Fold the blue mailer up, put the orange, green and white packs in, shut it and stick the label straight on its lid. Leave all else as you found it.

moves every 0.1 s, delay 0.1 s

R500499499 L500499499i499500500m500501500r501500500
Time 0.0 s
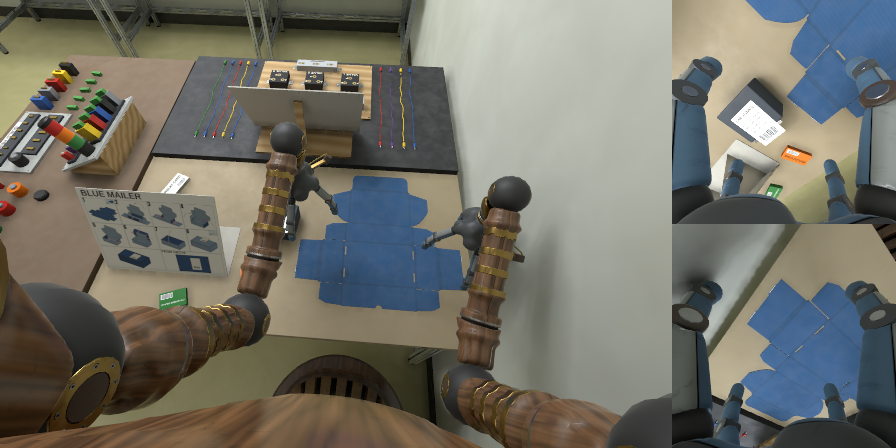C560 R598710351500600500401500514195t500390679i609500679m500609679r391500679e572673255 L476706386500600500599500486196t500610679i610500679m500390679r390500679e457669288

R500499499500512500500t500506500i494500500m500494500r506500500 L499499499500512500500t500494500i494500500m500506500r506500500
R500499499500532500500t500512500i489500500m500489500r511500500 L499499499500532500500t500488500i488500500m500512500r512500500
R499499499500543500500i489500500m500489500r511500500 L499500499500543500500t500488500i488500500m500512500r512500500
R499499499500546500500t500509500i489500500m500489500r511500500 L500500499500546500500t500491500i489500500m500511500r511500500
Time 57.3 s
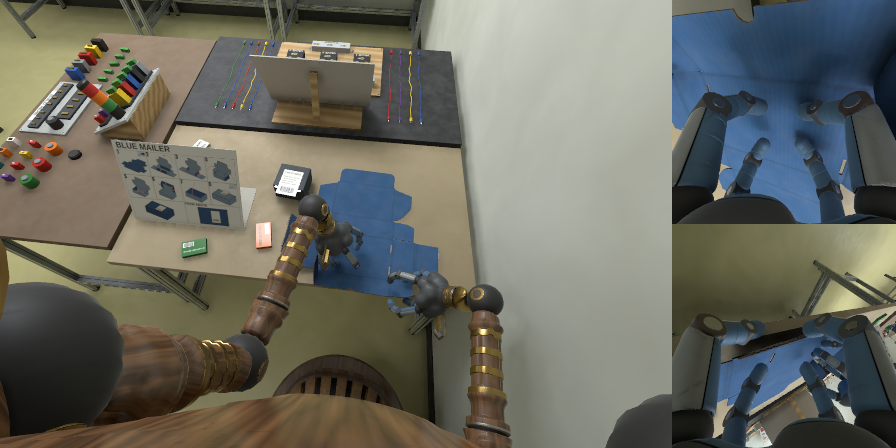C560 R556743332441574532442434547074t500453679i547500679m500547679r452500679e573671210 L514748364535593494425524439061t500537674i544500678m500456678r464500675e458674270

R501486510499498498500 Lm500498500
R499486513496495495500 Lt500509505
R498486517494493493500
R497489518493492492500 Lr490500504
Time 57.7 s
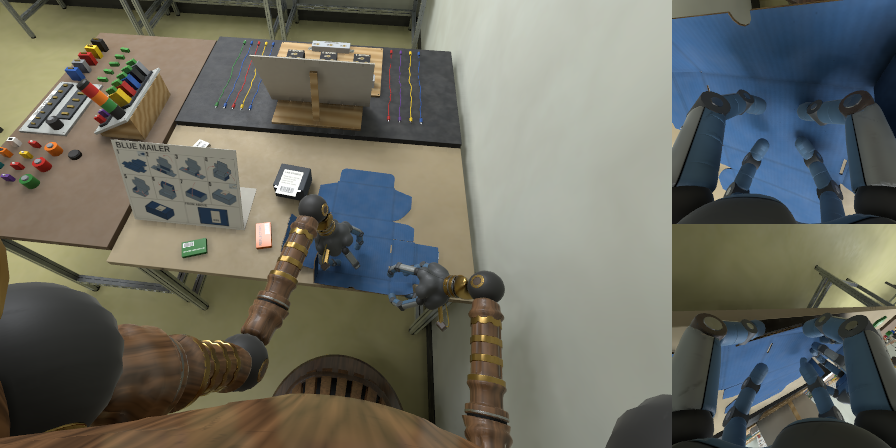C560 R556737338445580523434441546075t500453679i547500679m500547679r452500679e573673218 L514748364535593494424524439063t500537674i545500678m500455678r464500675e458674270

R499491518494493493500
R501493518496496497500
R502495517497498499500
R502496517498499500500t500501500
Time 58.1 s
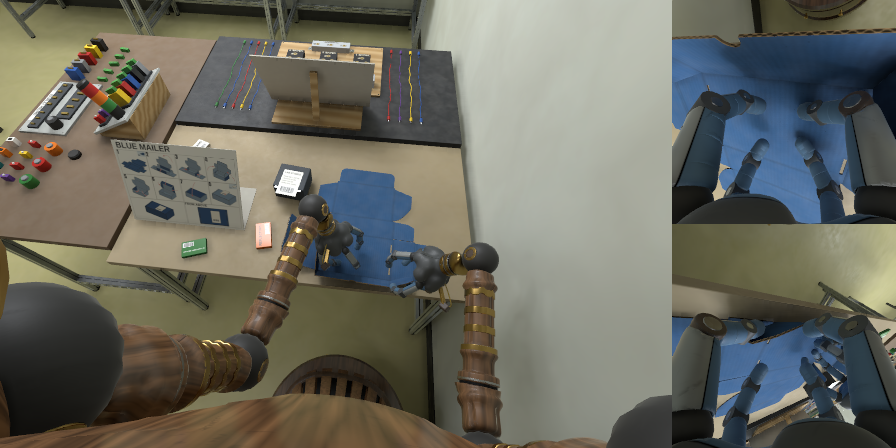C560 R557735344448584516429447546075t500452679i547500679m500547679r452500679e572674231 L514748364535593494424524439063t500537674i545500678m500455678r463500675e458673270

R500497518497499501500
R498498519497499501500
R496498520497499500500
R493498520497499500500t500502500
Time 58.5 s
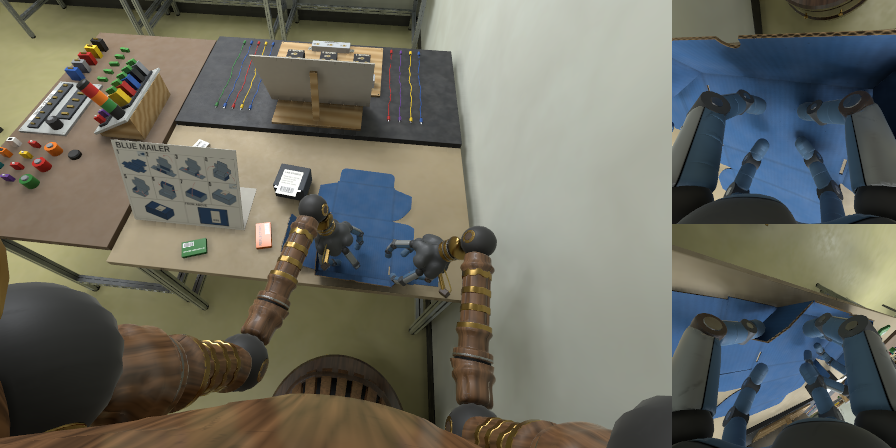C560 R555734353447584511429448547075t500452679i547500679m500547679r452500679e571675242 L514748364535593494424524439063t500537674i545500678m500455678r463500675e458673270

R489498518497499500500
R485498516
R481497513
R479496509500500500500
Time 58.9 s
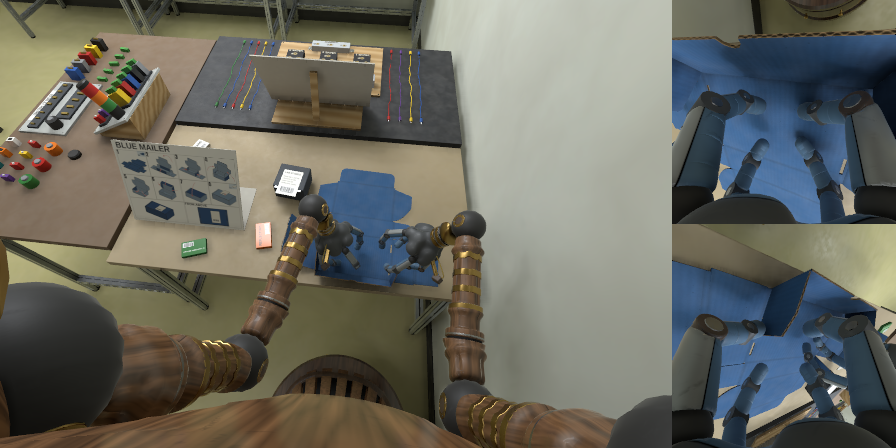C560 R548733359447584509428449548074t500453679i547500679m500547679r452500679e569674250 L514748363535593494424524439063t500537674i545500678m500455678r463500675e458673269

R478496504t500501499
R478496499
R478497495
R478499492
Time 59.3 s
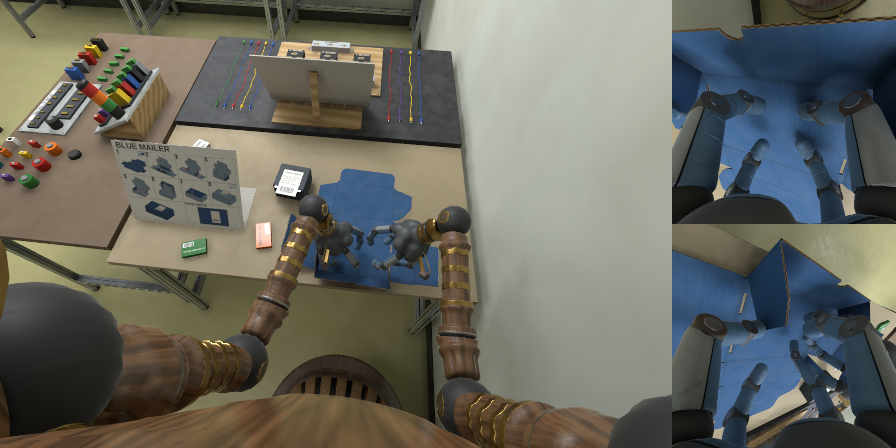C560 R539732359447584509428450548074t500454678i547500679m500547679r452500679e569674249 L514748363535593494424524439063t500537674i545500678m500455678r463500675e458673269

R480501489
R482502487t500499500
R484503486
R486504485
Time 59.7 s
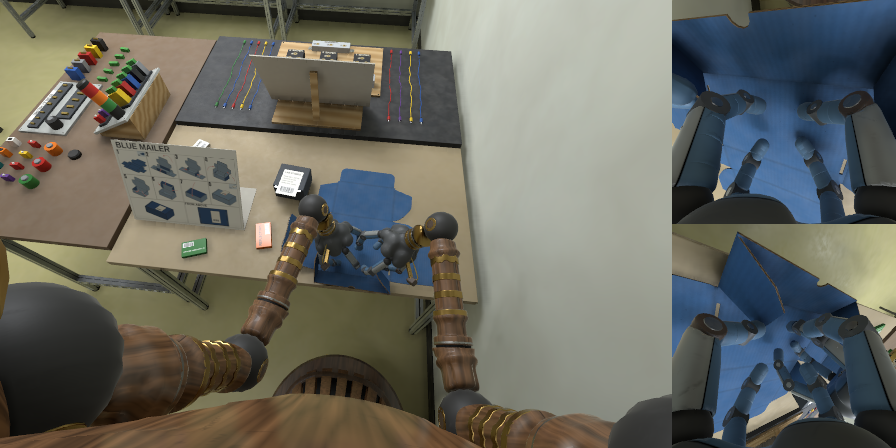C560 R531733353447584509428450548074t500453678i547500679m500547679r452500679e569675244 L514748363535593494424525439063t500537674i545500678m500455678r463500675e458673269

R490504487
R495502494
hold
Rt500500501
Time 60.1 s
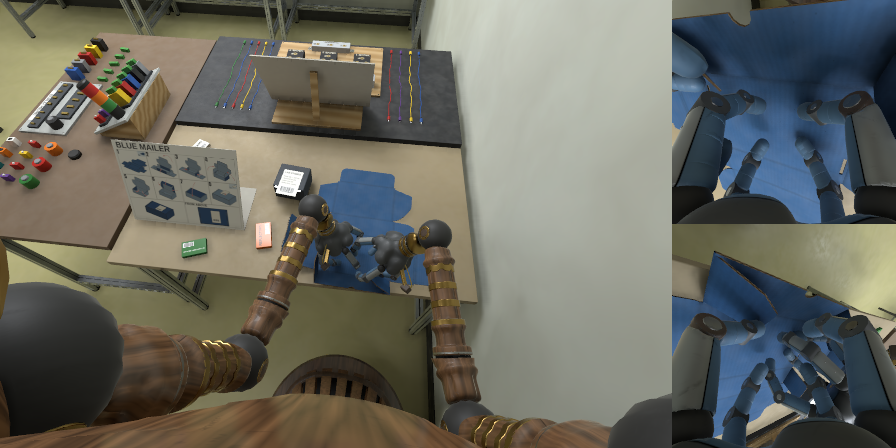C560 R529734351447584509428449548074t500453678i547500679m500547679r452500679e570675241 L514748364536593494424525439063t500537674i545500678m500455678r463500675e458673269

hold
R502496503
R506491508
R510485512
R512481512
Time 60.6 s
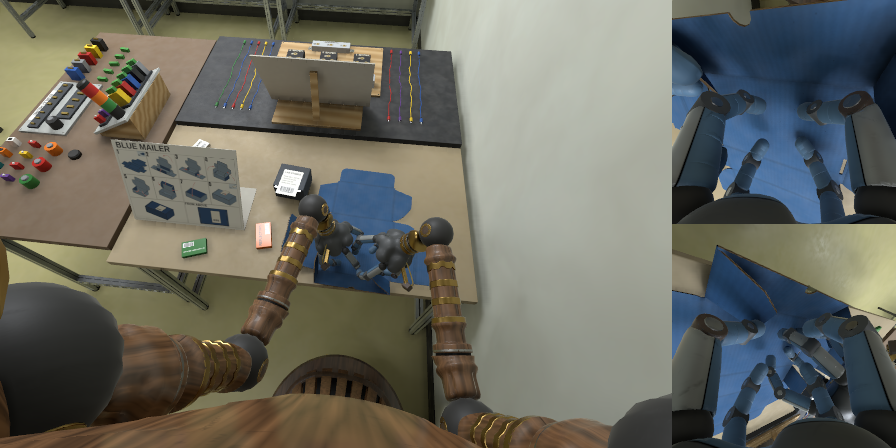C560 R531731353446584509429449548074t500453679i547500679m500547679r452500679e569675244 L514748364535593494424525439063t500537674i545500678m500455678r463500675e458673269

R513477510
R514475507
R521479508500504498500
R531488510501510496500
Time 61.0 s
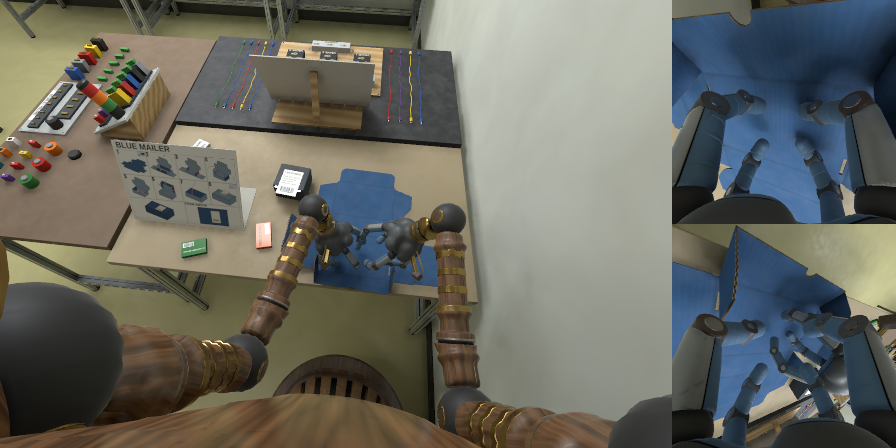C560 R539720358448585510429450550074t500453679i547500679m500547679r452500679e569674248 L514748363535593494424525439063t500537674i545500678m500455678r463500675e458673269

R538495511502514494500
R540500511502516493500
R539504514502517493500 L501504499
R537509520501517493500 L501494499
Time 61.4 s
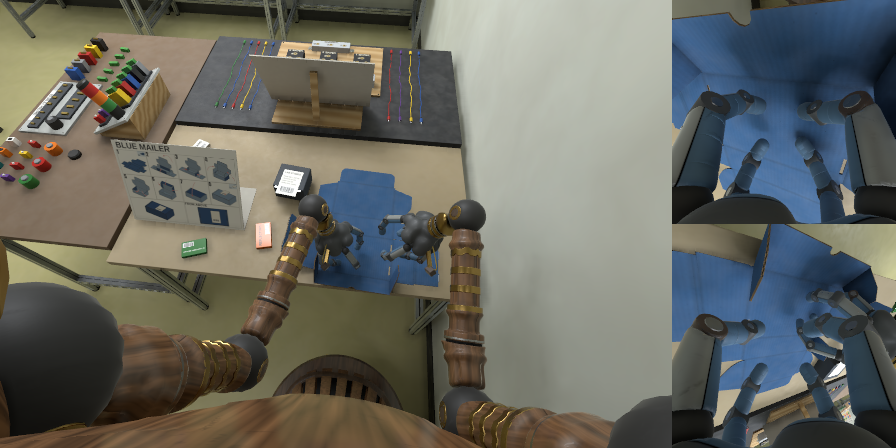C560 R556720364460588523438455564074t500453679i547500679m500547679r452500679e570674246 L514748364536593494424525439064t500538675i545500678m500455678r462500676e457673269

R532514527500516493500 L500490505501500501500
R526519534500515495500 L499492516502500506500e520496511
R522523538500515496500 L499499519502500508500t500502500i502500501m500498501r498500500
R520524539500515496500 L501508512501500506500
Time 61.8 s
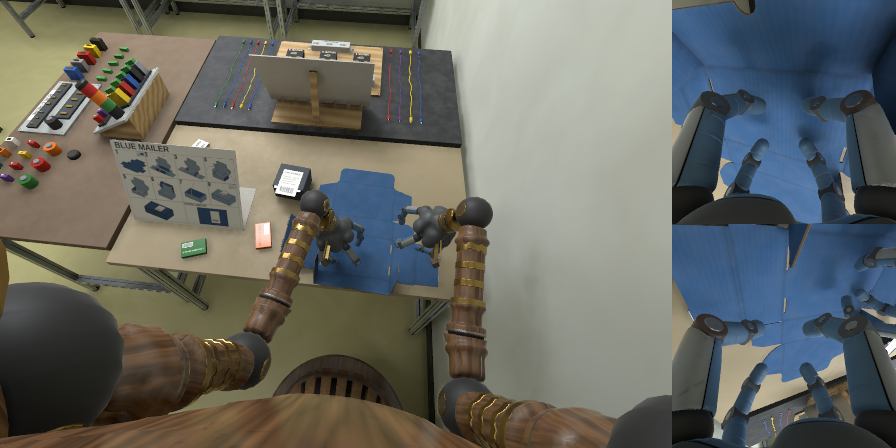C560 R568727376471591530450459576074t500453679i547500679m500547679r452500679e569673255 L514745367531595495423522440072t500546679i545500678m500455678r454500679e463672272

R519525540500514496500 L499513506501500504500r499500500
R518525540499514496500 L499514501
R513519531499511496500 L499516500
R506509515 Lt500503502r497501502
